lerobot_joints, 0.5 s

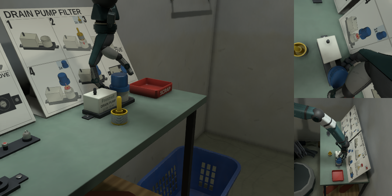R joints -2 87 59 34 -43, 598 2 893, -43 -42 -80, 57 56 -60, 74, tips 17 3 125, 22 90 125, 5 93 125. Torso joints 935. Base. Camera -42 487 1122, 68 -65 -33, -68 -73 2
{"j1.pos": -1.5, "j2.pos": 86.8, "j3.pos": 58.9, "j4.pos": 34.1, "j5.pos": -43.2, "grip.pos": 77, "thumb_x.pos": 16.5, "thumb_y.pos": 2.9, "thumb_z.pos": 124.5, "index_x.pos": 21.7, "index_y.pos": 90.4, "index_z.pos": 125.5, "middle_x.pos": 4.6, "middle_y.pos": 93.1, "middle_z.pos": 125.2, "t1.pos": 935.1, "forward.pos": 0.0, "left.pos": 0.0, "turn_left.pos": 0.0}

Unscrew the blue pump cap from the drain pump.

{"j1.pos": 2.4, "j2.pos": 86.9, "j3.pos": 58.8, "j4.pos": 34.3, "j5.pos": 9.4, "grip.pos": 75, "thumb_x.pos": 15.0, "thumb_y.pos": 2.6, "thumb_z.pos": 124.7, "index_x.pos": 20.7, "index_y.pos": 90.4, "index_z.pos": 125.5, "middle_x.pos": 4.2, "middle_y.pos": 90.1, "middle_z.pos": 125.2, "t1.pos": 935.2, "forward.pos": 0.0, "left.pos": 0.0, "turn_left.pos": 0.0}
